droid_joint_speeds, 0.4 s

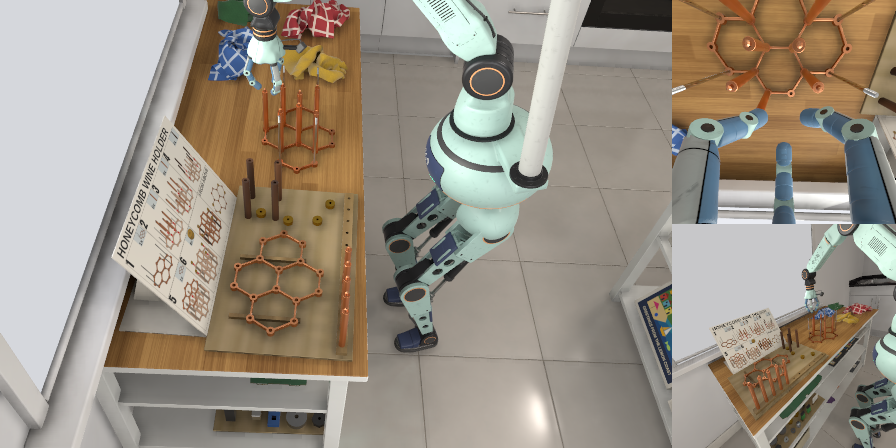R joints 20 30 90 2 54 -73, 486 -186 195, -4 -1 -100, 62 79 -3, 39, tips 0 -28 147, 24 13 146, -24 14 146. Torso joints 268. Base. Camera 570 1184 1189, -14 -65 -75, -99 15 6

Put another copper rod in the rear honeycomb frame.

[-0.39, -0.30, 0.44, -0.04, -0.18, 0.26, 0.72, 0.000, 0.000, 0.000, 0.000, 0.000, 0.000, 0.000, 0.000, 0.000, 0.000, 0.000, 0.000, 0.000]
